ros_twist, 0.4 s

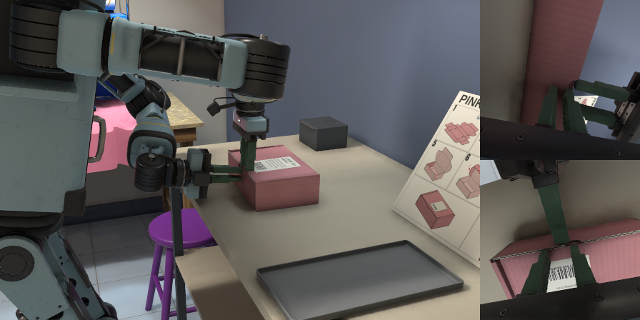R 430 -10 84, -5 0 -100, 4 100 0, 30. L 404 -3 57, 99 -4 -14, 14 -1 99, 10. Base. Camera 33 -1086 494, 31 89 -33, 94 -34 -1

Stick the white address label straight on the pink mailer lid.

right_twist: {linear: {x: 0.024, y: -0.106, z: 0.173}, angular: {x: 0.00, y: -0.05, z: 0.01}}
right_gripper: {position: 0.067}
left_twist: {linear: {x: -0.111, y: 0.099, z: 0.022}, angular: {x: 0.01, y: 0.20, z: 0.00}}
left_gripper: {position: 0.050}
cmd_vel: {linear: {x: 0.000, y: 0.000}, angular: {z: 0.000}}
